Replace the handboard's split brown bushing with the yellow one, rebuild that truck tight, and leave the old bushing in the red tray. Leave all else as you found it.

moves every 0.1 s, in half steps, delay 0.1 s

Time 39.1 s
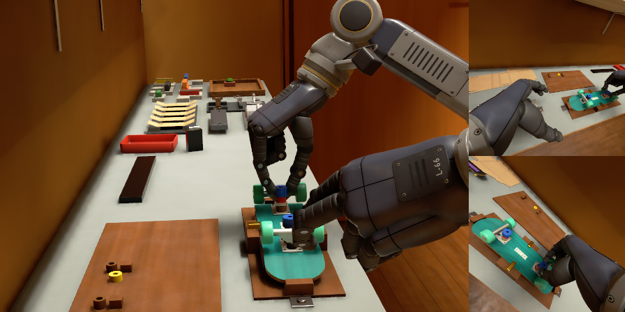C515 R515572464500600501405501470005t516533624i516560625m507545563r490542556l478542551e596563443 L529558384498570571600500503091t515506624i524400625m506399625r490460566l479461559e615569368

R504500502497410500500
R505498503498438501500i502485495r500501499
R505498503499456498500
R504500502499460498500i502486495
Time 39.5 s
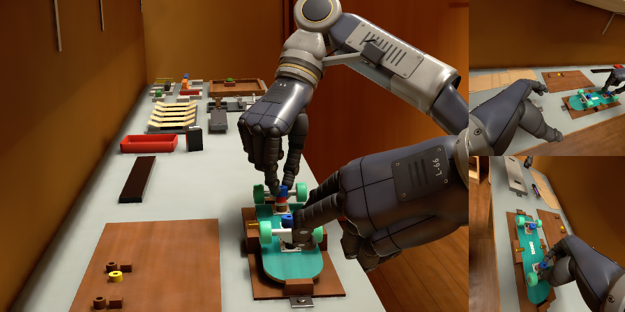C515 R515572464499600500438500421005t515533624i516560625m507545563r490542556l478542551e583558448 L529558384498570571600500503091t515506624i524400625m506399625r490460566l479461559e615569368

R503498503499460498500
R501496504500462500500e486502560
R503498503500464500500e502514594
R506500500500464497500e503508595
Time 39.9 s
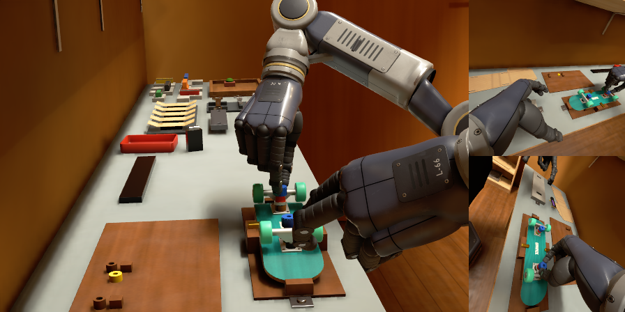C515 R514572464498600501464500407005t515532624i517560625m507545563r490543555l478542551e578556456 L529558384498570571600500503091t515506624i524400625m506399625r490460566l479461559e615569368

R506500500500464497500e497496582
R504500502499466498500e493490572
R503500500499466498500e490484564
R503498500499460498500e484476564
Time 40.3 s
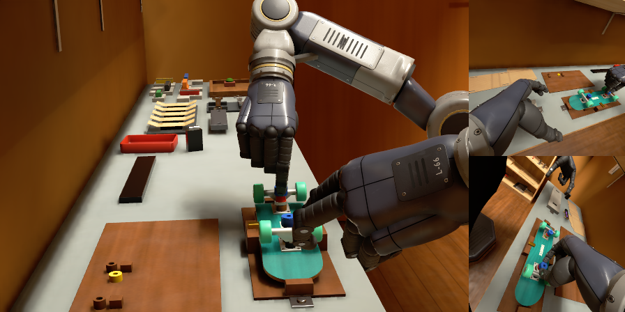C515 R515572464500600500491500400005t515532624i517559625m507545563r490543555l478542551e578557474 L529558384498570571600500503091t515506624i524400625m506399625r490460566l479461559e615569368

R503498500500446500500e478460575
R503500500500434500500e469444580
R503500500499426498500e459430572
R504498499499416498500t502512496e447412561
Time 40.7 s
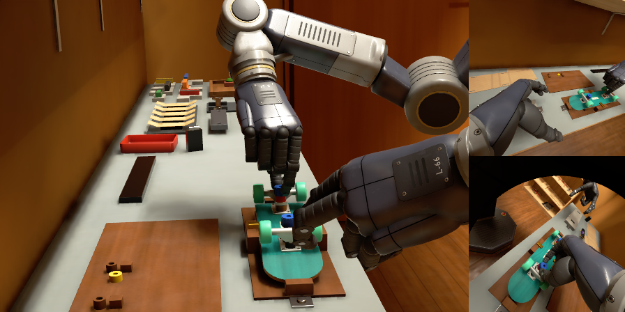C515 R515572464500600500535500406005t515532624i517559625m507545563r490543555l478542551e574548490 L529558384498570571600500503091t515506624i524400625m506399625r490460566l479461559e615569368

R503498500500414500500t502509497i501490496e443400544
R501498502500444500500t500504499i500496499e462428523
Rt499499500i500501500
Rt499498500i500502500e497490503
